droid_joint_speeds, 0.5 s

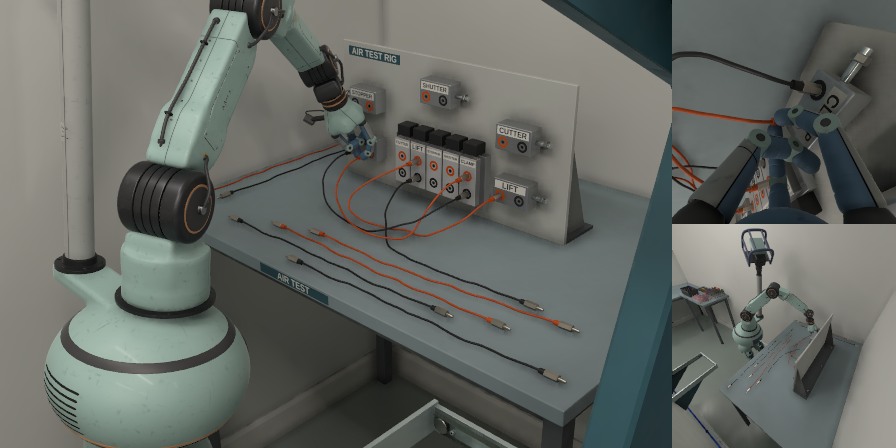R joints -25 33 86 -32 33 55, 602 215 94, 44 -6 -89, 89 -11 45, 19, tips 0 28 102, 8 -8 140, -11 -6 140. Torso joints 249. Base. Camera -644 -1115 778, 59 68 -43, 74 -67 -4

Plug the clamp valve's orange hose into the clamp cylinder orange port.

[-0.01, -0.04, 0.05, 0.10, 0.04, -0.08, 1.00, 0.000, 0.000, 0.000, 0.000, 0.000, 0.000, 0.000, 0.000, 0.000, 0.000, 0.000, 0.000, 0.000]
